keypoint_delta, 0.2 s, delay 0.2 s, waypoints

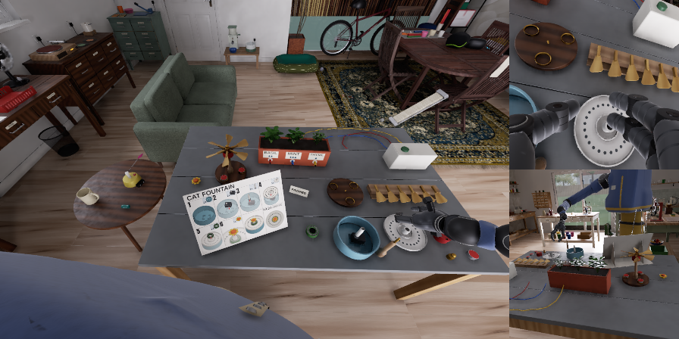R 624 743 411, 14 77 63, 98 -21 5, 36, tips 0 -30 176, 15 28 178, -15 28 178. Base. Camera 1714, 0 75 66, 100 1 0

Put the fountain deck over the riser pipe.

R572572497501505494509500495t500498500i500503500m500502500 B500500500
